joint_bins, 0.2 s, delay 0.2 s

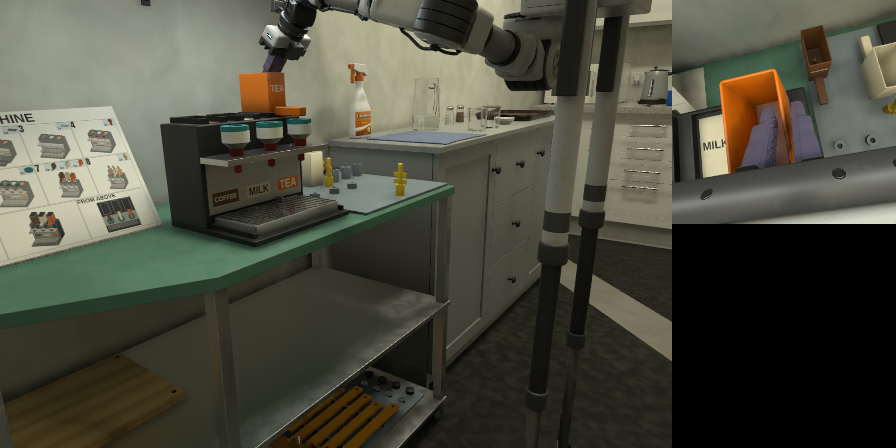R joints -90 101 74 101 86 65 -16, 764 298 1124, 64 0 -77, 0 -100 0, 15. Torso joints 649. Base. Camera -147 1172 1103, 61 -74 -27, -78 -63 -3

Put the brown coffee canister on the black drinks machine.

132 135 120 120 120 135 130 35 128 128 128 128
